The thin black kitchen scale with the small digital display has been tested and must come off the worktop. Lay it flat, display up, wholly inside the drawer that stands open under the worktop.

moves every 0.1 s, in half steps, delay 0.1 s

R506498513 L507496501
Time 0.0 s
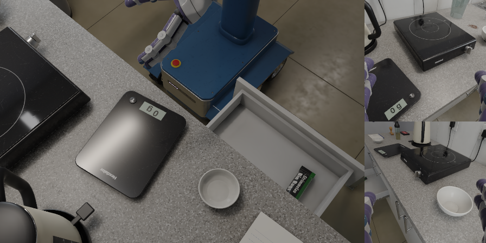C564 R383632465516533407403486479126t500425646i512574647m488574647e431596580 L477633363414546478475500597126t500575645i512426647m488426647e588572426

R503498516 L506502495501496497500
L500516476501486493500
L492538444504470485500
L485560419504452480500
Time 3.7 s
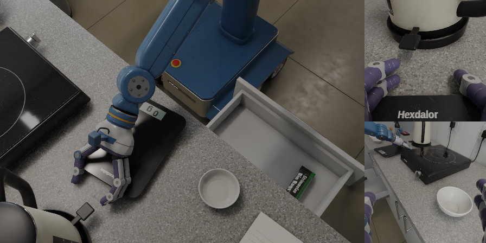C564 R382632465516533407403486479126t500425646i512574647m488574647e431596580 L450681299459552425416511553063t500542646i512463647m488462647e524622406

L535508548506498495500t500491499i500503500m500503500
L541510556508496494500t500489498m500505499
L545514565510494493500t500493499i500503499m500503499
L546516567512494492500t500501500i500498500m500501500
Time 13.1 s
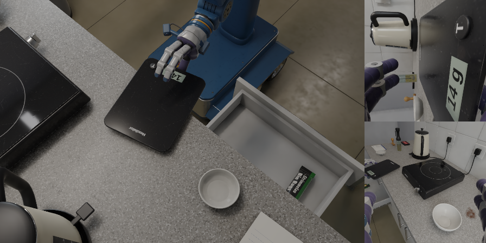C564 R382605465516533407403486478126t500425646i512574647m488574647e431569581 L488678362448518417509598516070t500545646i512457646m488458646e520586413

L503494503
L503492503
L503496503502500499500t500499499
hold
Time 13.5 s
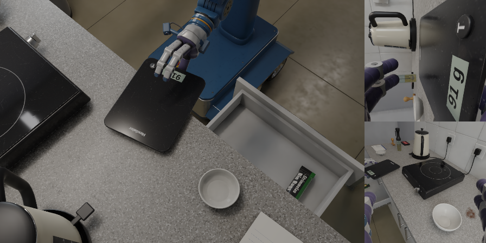C564 R382605465516533407403486478126t500425646i512574647m488574647e431569581 L488677362448520417511598517071t500546646i512457646m488458646e521584413

hold
Lt500500501i500510500m500510500
Lt500500501i500515502m500515502
Li500523496m500523496
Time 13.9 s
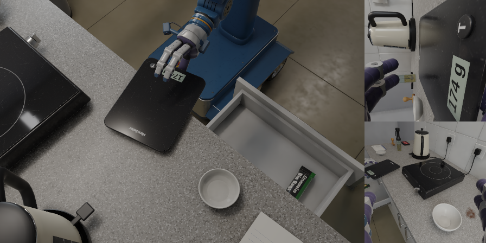C564 R382605465516533407403486478126t500425646i512574647m488574647e431569581 L488678362448521417511598518067t500546646i512462647m488462647e521584413

Lt500499500i500523495m500523495
L502498504t500484499i500522493m500522493
Lt500480499i500521491m500521491
Li500520490m500520490
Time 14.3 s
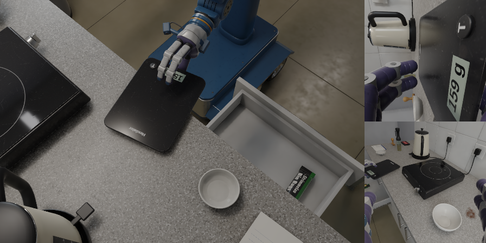C564 R382605465516533407403486478126t500425646i512574647m488574647e431569581 L488678362448521417511598518034t500540646i512488641m488488642e521584413

Li500519488m500519488
Li500517487m500517487
Li500515486m500516486
Li500515485m500515485
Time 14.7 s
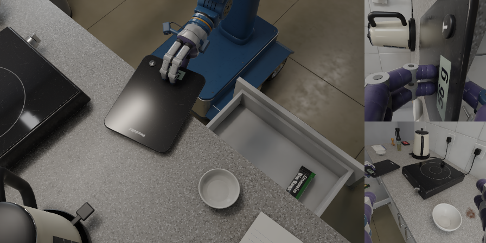C564 R382605465516533407403486478126t500425646i512574647m488574647e431569581 L488678362448521417511598518008t500534646i512509629m488509629e521584413

Li500514484m500514484
Li500512484m500513484
Li500512484m500512484
L504496505i500511483m500511483
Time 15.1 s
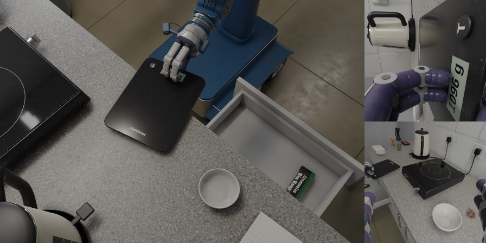C564 R382605465516533407403486478126t500425646i512574647m488574647e431569581 L488678362448521417511598518005t500541647i512518618m488518619e521583413

L504496505i500510484
hold
hold
L503494503
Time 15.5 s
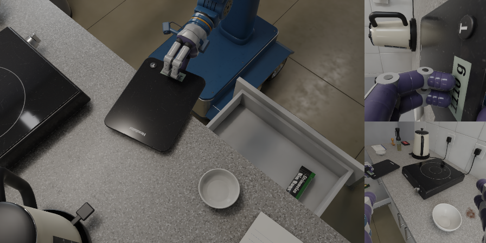C564 R382605465516533407403486478126t500425646i512574647m488574647e431569581 L488677362448521417511598518005t500542647i512520612m488520614e521583413

L503490503
L504482505
L506474508
L508468514
